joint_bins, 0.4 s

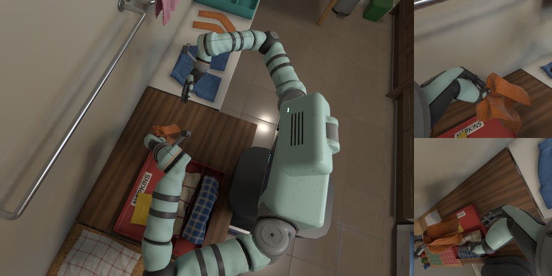R joints 62 77 -31 112 141 -81 143, 473 -154 279, -11 98 -19, 34 -14 -93, 52, tips 13 7 104, 18 71 105, 3 72 105. L joints 92 59 -53 119 95 -88 117, 498 37 287, -1 -47 -88, -100 2 0, 0, tips 19 -43 101, 17 -52 105, 4 -28 98. Torso joints 202. Base. Camera 315 278 1024, 4 -38 -92, -95 -31 8

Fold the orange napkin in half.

111 122 141 141 103 154 115 110 128 132 128 128 123 128 128 123 128 118 121 139 110 139 146 71 0 128 128 128 128 128 128 128 128 128 128 128 128 128
